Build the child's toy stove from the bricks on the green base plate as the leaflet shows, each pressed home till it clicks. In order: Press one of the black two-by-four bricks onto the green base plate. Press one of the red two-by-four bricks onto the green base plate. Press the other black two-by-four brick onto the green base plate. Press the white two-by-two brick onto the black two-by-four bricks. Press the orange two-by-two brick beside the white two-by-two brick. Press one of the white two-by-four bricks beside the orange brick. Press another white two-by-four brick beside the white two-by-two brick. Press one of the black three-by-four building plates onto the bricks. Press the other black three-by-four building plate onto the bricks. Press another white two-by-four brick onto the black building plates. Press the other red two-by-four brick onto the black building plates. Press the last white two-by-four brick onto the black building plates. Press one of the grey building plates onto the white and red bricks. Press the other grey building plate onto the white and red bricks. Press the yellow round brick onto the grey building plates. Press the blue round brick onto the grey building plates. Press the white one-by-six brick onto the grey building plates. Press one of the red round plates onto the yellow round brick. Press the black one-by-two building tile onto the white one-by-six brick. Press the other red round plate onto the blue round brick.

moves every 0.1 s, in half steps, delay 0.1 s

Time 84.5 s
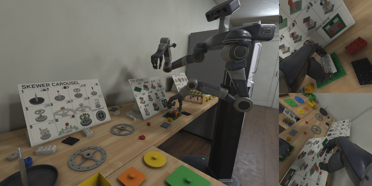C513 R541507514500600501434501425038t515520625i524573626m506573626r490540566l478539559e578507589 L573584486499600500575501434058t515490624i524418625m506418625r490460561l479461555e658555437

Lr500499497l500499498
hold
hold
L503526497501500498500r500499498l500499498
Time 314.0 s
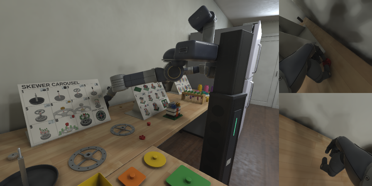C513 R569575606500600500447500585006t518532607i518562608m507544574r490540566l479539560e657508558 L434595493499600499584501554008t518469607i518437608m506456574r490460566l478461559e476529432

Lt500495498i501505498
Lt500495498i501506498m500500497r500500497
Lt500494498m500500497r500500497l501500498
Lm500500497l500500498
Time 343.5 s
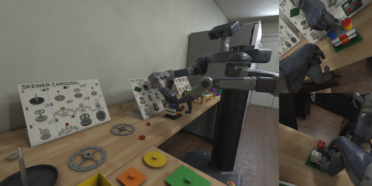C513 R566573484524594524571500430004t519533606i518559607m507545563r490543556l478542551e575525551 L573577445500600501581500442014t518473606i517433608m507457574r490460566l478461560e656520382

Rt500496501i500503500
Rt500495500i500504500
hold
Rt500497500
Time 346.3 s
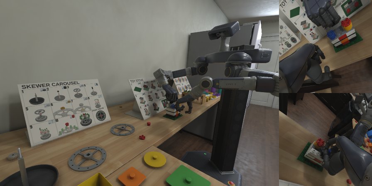C513 R565571483500600499571500430000t517541604i521550606m506543569r490540561l479540555e575528568 L574577445500600500581500442014t518473606i517433608m507457574r490460566l478461560e656520382

R500508502m501500497l500500498
R500500502m500500497r500501497l500501498
R500494502i501494497m500500497
R502492501m500501498l500501499
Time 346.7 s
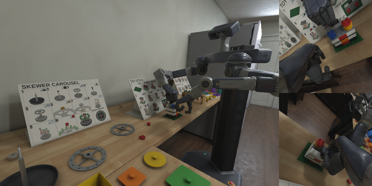C513 R565571483500600500571500430000t516541605i519550607m507543565r490541558l479540552e575528568 L573577445500600501581500442014t518473606i517433608m507457574r490460566l478461560e655520382

R505496503i501493496r499501499l500501499
R508504506m500501499
R506512507m500501499r499501499l500501499
R503516503t502507497r500502499
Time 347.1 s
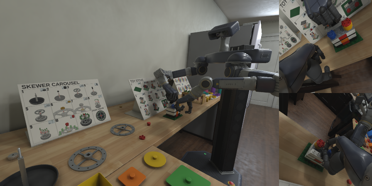C513 R565571484500600500571500430000t517541605i524549607m507544563r490542556l478541551e575528569 L574577445500600501581500442014t518473606i517433608m507457574r490460566l478461560e656520382

R501520504t502507497i497495497e500502498
R501524504
R500524502
R500524502
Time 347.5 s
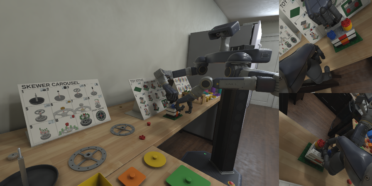C513 R565571484500600499571500430000t516541604i523549606m507545563r490543556l478542551e575528569 L574576445500600500581500442014t518473606i517433608m507457574r490460566l478461560e656520382

hold
Rt502506499i497496499
hold
Ri498495498
Ri501494498
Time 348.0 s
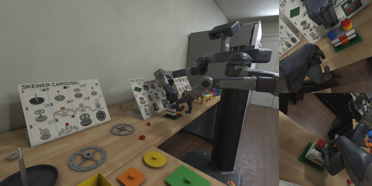C513 R565571484500600499571500430000t515541603i520550606m507545563r490543556l478542551e575528569 L574577446500600500581500442014t518473606i517433608m507457574r490460566l478461560e655520382

hold
R500516502i500494498
R503504503t502507499
R502496501i497495499
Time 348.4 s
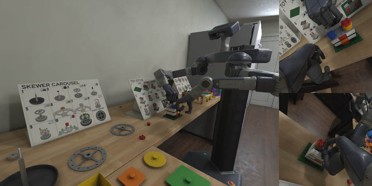C513 R565571484500600500571500430000t516541604i524549605m507545563r490543556l478542551e575528569 L574577445500600500581500442014t518473606i517433608m507457574r490460566l478461560e655520382

R502492501
R502494501i497495497
R500502502t503507496i498494496
R500510500t502502499i498498498m500501498r500501499l500501499
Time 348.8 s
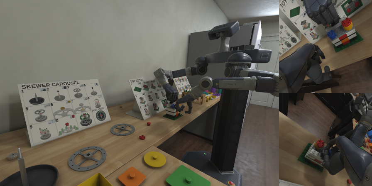C513 R565570484500600500571500430000t515541605i520550607m507545563r490543556l478542551e575527569 L573577445500600501581500442014t518473606i517433608m507457574r490460566l478461560e656520382

R500516500t502501499i499499499m500500501r500500501l500500501
R502522501t502502499i499498499m500499503r500499503l501499503
R500526502t502505498i501495497l501498503
R500528502t502507498i501494497m500500501r500499501l501499501
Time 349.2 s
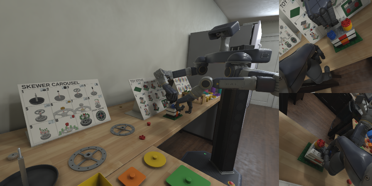C513 R565571484500600499571500430000t516540603i520551606m507545564r490543557l478542552e575528569 L574576445500600500581500442014t518473606i517433608m507457574r490460566l478461560e656519382

Rt502507499r500500499l500500499
Rm500500498r500501498
Rl500501499
Rt503508500i501493499m500500499l500501499
R500518502
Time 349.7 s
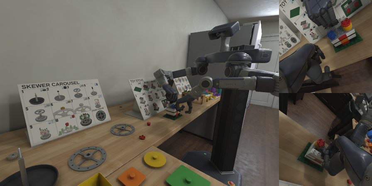C513 R565571484500600499571500430000t516540602i520551605m507545563r490543557l478541552e575528569 L574577446500600500581500442014t518473606i517433608m507457574r490460566l478461560e655520382

R502506501500500500500t503508499
R503500503t502506499i500495498m500500501r500499500l500499501
R503498503t502500501i500502500m500499505r499500503
R502494501t502494502i499509501m500499506r500499505l501497506e499490502
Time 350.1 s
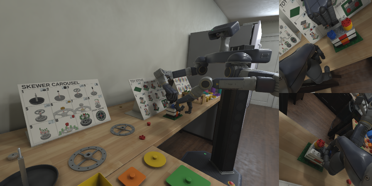C513 R565571484500600499571500430000t516541605i519550607m507545563r490543556l478542551e575528569 L573577445500600501581500442014t518473606i517433608m507457574r490460566l478461560e655520382

R502488501t502491502i499511501m499499509r500498508l501499504
R503480503
R503472503t500496500i499504500m500500505r500498503l500500502
R500478502r500500502
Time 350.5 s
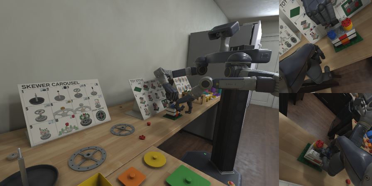C513 R565568484500600499571500430004t518533606i518561608m506543572r490541564l479540556e575526569 L573577445500600501581500442014t518473606i517433608m507457574r490460566l478461560e656520382

R500490502
Rr500500501l500500502
hold
Rt500499500i500501500
R502502501505500505500t500495501i500505500l501500501
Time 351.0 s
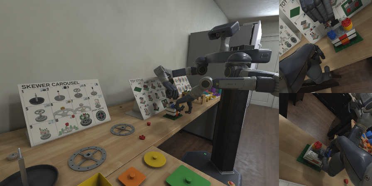C513 R565565484500600499571500430006t518532606i518562608m507543574r490540566l478539559e574525569 L573577445500600501581500442014t518473606i517433608m507457574r490460566l478461560e656520382

R504508499517500512500
R507512496527502516500t500496500
R507512496527502516500
R505512497527500516500
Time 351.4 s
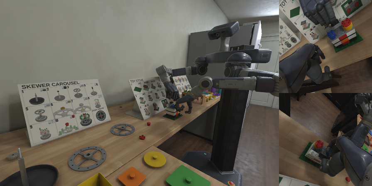C513 R565567484492599511570513430013t518528607i518566608m507543574r490540566l479539559e574522565 L573577445500600500581500442014t518473606i517433608m507457574r490460566l478461560e656520382

R506514499527500516500e496466460
R506510501519500512500e499476469
hold
hold
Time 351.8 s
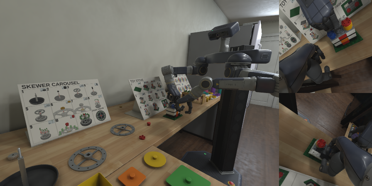C513 R566570484482594529568534434013t518527606i518567608m507543574r490540566l479539559e573516558 L574577445500600501581500442014t518473606i517433608m507457574r490460566l478461560e656520382

hold
hold
hold
R500504502500502500500
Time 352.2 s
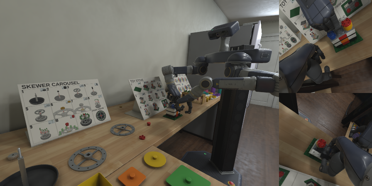C513 R566570484481594529568534435013t518527606i518567608m507543574r490540566l479539559e573516557 L573577445500600501581500442014t518473606i517433608m507457574r490460566l478461560e656520382

R500510502502502500500
R499512504
R499508504
R499504504
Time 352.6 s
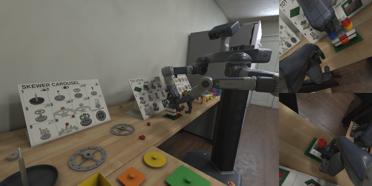C513 R565572484482593531567534434013t518527606i518567608m507543574r490540566l479539559e573517557 L573577445500600501581500442014t518473606i517433608m507457574r490460566l478461560e656519382

R501502504
hold
hold
Rt500504500i500496500
Rt500505500i500495500
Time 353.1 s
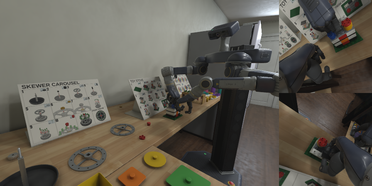C513 R565572484482594531567534434013t518527606i518567608m507543574r490540566l479539559e573517557 L573577445500600501581500442014t518473606i517433608m507457574r490460566l478461560e656519382

Ri500495500
Ri501495500
Ri501495500
Rt500502500i501495500
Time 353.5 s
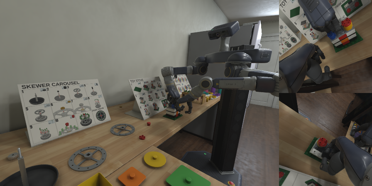C513 R565572484482594530567534434005t518532606i518561608m507543574r490540566l479539559e573517557 L573577445500600501581500442014t518473606i517433608m507457574r490460566l478461560e656519382

Rt500499499i500499499
Rt500503498i500497498m500500498r500500498l500500498
Rt501506497i501494496m500500497r500500497
Rm500500497l501500497
